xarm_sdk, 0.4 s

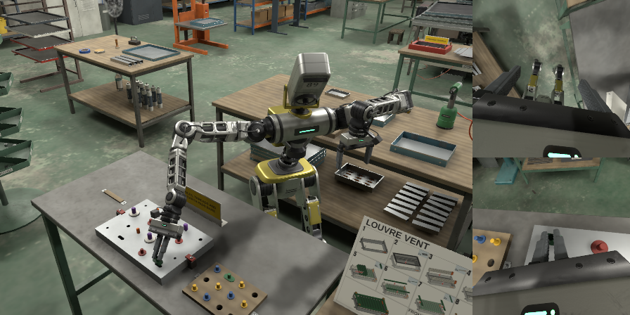R 388 -710 75, 57 -48 -67, -65 -76 -1, 10. L 402 34 312, 0 0 -100, 0 -100 0, 110. Base. Camera 1430 -791 1051, -82 29 -50, 34 94 0
right.set_servo_cartesian([388.5, -709.8, 74.7, -179.5, -48.1, -40.9])
right.set_gripper_position(80)
left.set_servo_cartesian([401.8, 34.3, 312.1, 180.0, 0.0, 0.0])
left.set_gripper_position(850)
base.move(0.0, 0.0, 0.0)

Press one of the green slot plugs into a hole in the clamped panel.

right.set_servo_cartesian([389.2, -709.6, 63.4, -179.5, -48.0, -41.0])
right.set_gripper_position(0)
left.set_servo_cartesian([401.8, 34.5, 312.0, 180.0, 0.0, 0.0])
